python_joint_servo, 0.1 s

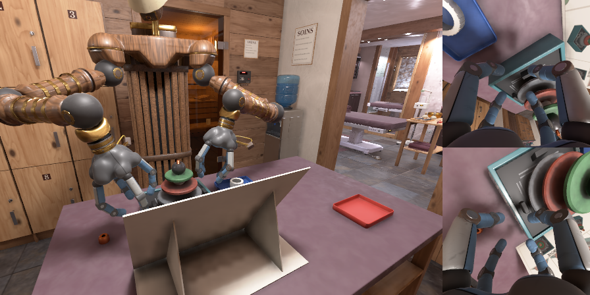R joints 43 76 -87 92 91 -83 22, 712 -141 126, -8 29 -95, 90 43 5, 71, tips 0 -46 179, 45 0 179, 0 45 179, -46 0 179. L joints 53 65 -85 117 74 -86 -96, 620 119 131, 9 -34 -94, 92 39 -5, 72, tips 0 46 179, 46 0 179, 0 -46 179, -46 0 179. Torso joints 372. Base. Camera 1294 -85 469, -89 32 -32, 34 94 1
right.servo_j([0.750, 1.333, -1.523, 1.612, 1.592, -1.455, 0.387])
right.gripper.move(0.071)
right.move_thumb(0.000, -0.046, 0.179)
right.move_index(0.045, 0.000, 0.179)
right.move_middle(0.000, 0.045, 0.179)
right.move_ring(-0.046, 0.000, 0.179)
left.servo_j([0.930, 1.132, -1.482, 2.051, 1.298, -1.497, -1.675])
left.gripper.move(0.072)
left.move_thumb(0.000, 0.046, 0.179)
left.move_index(0.046, 0.000, 0.179)
left.move_middle(0.000, -0.046, 0.179)
left.move_ring(-0.046, 0.000, 0.179)
torso.move(0.372)
base.move(0.000, 0.000, 0.000)

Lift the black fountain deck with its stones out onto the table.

right.servo_j([0.742, 1.322, -1.504, 1.599, 1.612, -1.452, 0.423])
right.move_middle(0.000, 0.045, 0.178)
right.move_ring(-0.045, 0.000, 0.179)
left.move_thumb(0.000, 0.045, 0.179)
